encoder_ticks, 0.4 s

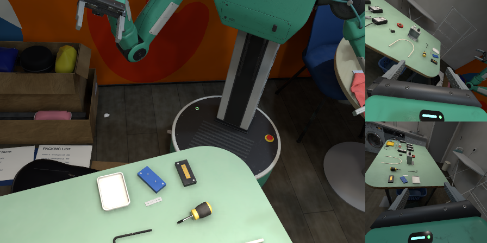R joints 27 21 19 133 -127 94 -32, 558 -313 273, 84 42 -34, 53 -74 41, 95. L joints 16 46 24 118 -89 81 0, 541 392 259, 65 -66 -38, -54 -75 37, 110. Torso joints 607. Camera 1179 172 828, -61 -22 -76, -43 90 9
2356,2287,2262,3561,600,3117,1681,95,2226,2566,2322,3385,1038,2964,2053,110,607

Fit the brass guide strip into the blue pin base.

2414,2298,2064,3526,498,3152,1803,69,2225,2566,2322,3385,1038,2964,2052,110,608
